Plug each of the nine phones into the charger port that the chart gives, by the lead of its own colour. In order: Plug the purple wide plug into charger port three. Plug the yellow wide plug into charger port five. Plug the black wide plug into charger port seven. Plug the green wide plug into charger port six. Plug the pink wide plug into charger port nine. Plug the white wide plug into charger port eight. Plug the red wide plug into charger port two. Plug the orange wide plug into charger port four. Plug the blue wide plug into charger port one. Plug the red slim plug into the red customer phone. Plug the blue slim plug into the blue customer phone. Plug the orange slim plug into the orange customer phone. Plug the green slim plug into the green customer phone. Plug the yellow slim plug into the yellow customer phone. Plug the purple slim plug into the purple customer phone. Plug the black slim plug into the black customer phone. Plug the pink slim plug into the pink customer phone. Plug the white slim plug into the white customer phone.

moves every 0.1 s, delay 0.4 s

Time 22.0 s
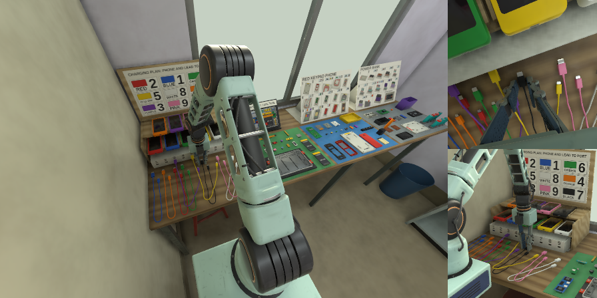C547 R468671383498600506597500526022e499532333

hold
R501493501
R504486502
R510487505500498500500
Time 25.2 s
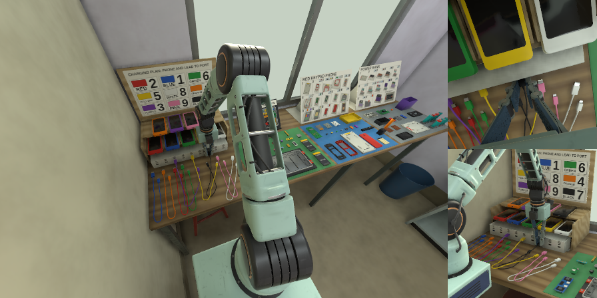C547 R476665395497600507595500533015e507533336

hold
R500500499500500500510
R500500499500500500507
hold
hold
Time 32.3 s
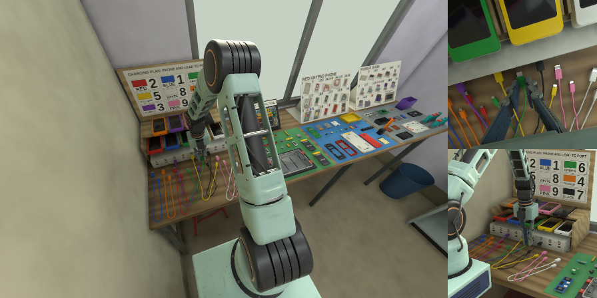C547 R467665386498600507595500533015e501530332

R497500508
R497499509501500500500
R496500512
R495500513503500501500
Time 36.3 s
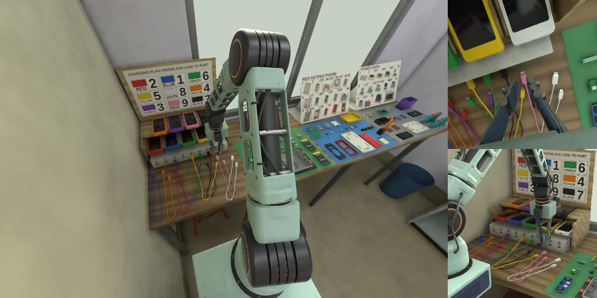C547 R488659392497600507596500528022e514526331

R501521495
R500518497500501500500
R500515498
R500511499
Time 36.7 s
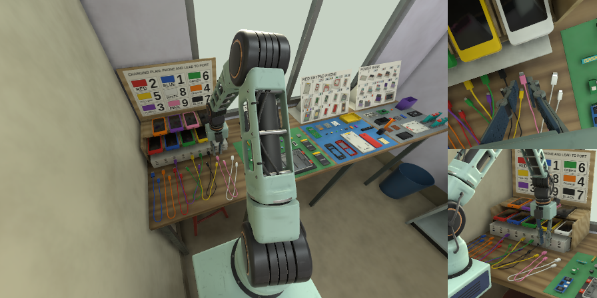C547 R488660392498600507596500528022e513527332

R500506500
hold
hold
R500500500500500500485
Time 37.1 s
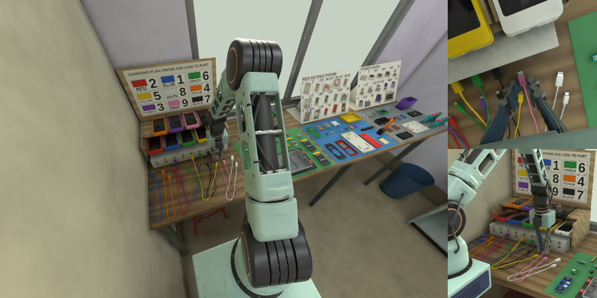C547 R488669390498600507596500527022e512531335

hold
hold
hold
hold
hold
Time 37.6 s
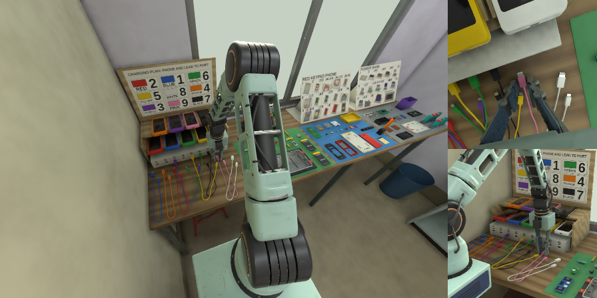C547 R488671390498600507596500527022e511532336

hold
hold
R502492500
R504486502
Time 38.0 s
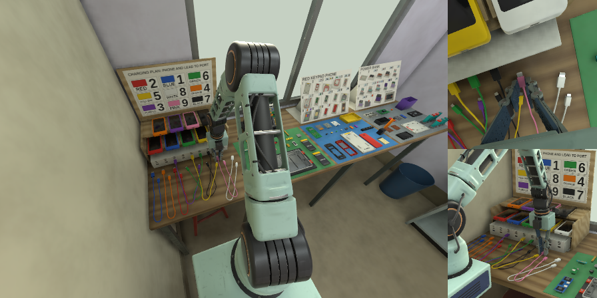C547 R488671390498600507596500527015e511532336

R510487506500498500500
R517493510500497500500
R522496513500497500500
R521497513500497500500
R514499512
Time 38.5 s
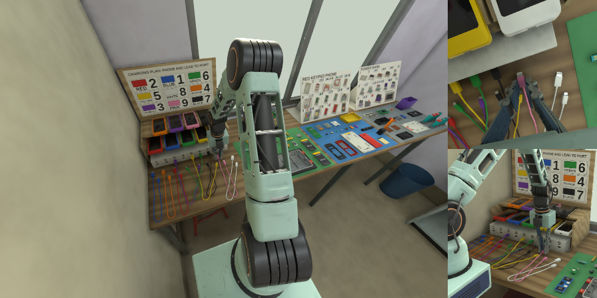C547 R489667391498600507596500527015e512530334

R506501510501499500500
R501501505
R500500502
hold
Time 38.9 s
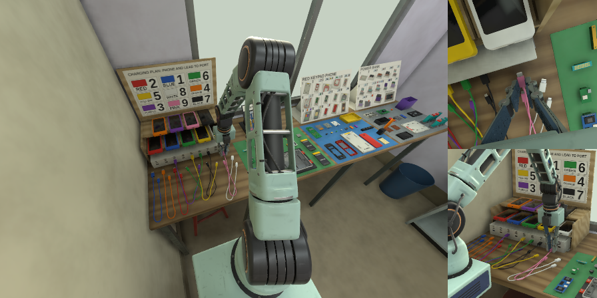C547 R496665395498600507595500531015e519530335

hold
R500500503
R499500506
R498500507
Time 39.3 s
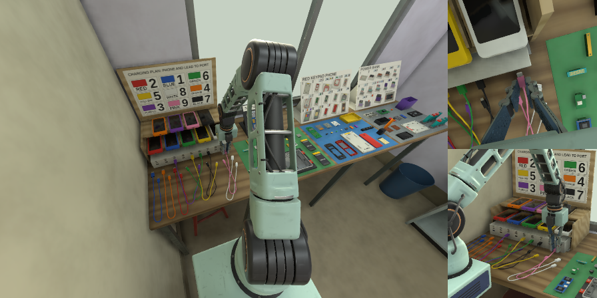C547 R499665398497600507594500533015e520532336

R497500507
R497500508501500500500
R497500510
R496500512502500501500
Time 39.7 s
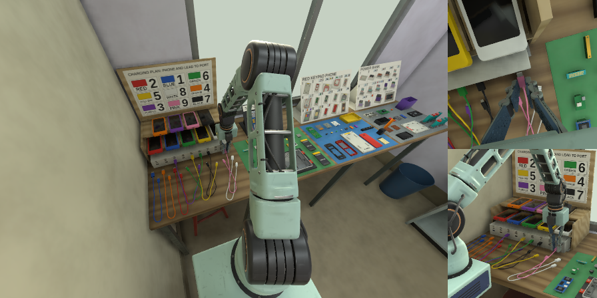C547 R499665400497600508595500533015e520532337

R495501513
R496501512
hold
R499500503502500500500
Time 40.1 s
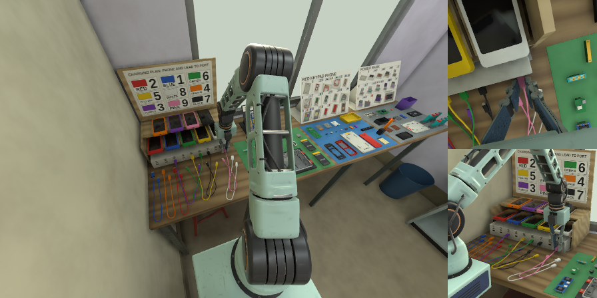C547 R498665402498600507595500533015e519534339

R500500498501500500500
R501500497
hold
hold
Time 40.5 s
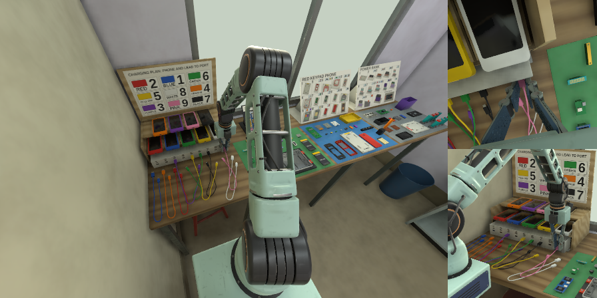C547 R498665404498600507594500533015e519535339

hold
R500500500500500500500
hold
hold
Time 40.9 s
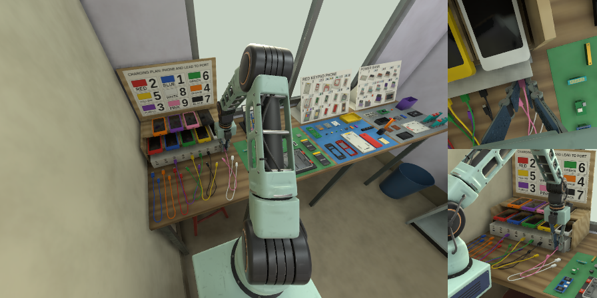C547 R498665403497600508594500533015e519534338

hold
R500500499500500500510
R500500499500500500507
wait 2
R500495500
